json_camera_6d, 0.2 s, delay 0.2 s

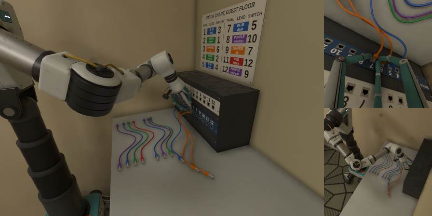R 142 7 803, 48 68 56, -30 -47 83, 15, tips 0 -27 198, 7 4 200, -5 3 200. Base. Camera 1262, -6 -92 -40
{"arm": {"position": [0.142, 0.007, 0.803], "rotation": [-0.827, 0.563, 0.020, -0.302, -0.472, 0.828], "gripper": 0.015, "thumb": [0.000, -0.027, 0.198], "index": [0.007, 0.004, 0.200], "middle": [-0.005, 0.003, 0.200]}, "base": [0.000, 0.000, 0.000]}

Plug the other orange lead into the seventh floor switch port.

{"arm": {"position": [0.128, 0.017, 0.801], "rotation": [-0.802, 0.583, -0.129, -0.397, -0.360, 0.844], "gripper": 0.000, "thumb": [0.000, -0.023, 0.199], "index": [0.002, 0.002, 0.200], "middle": [-0.002, 0.001, 0.199]}, "base": [0.000, 0.000, 0.000]}
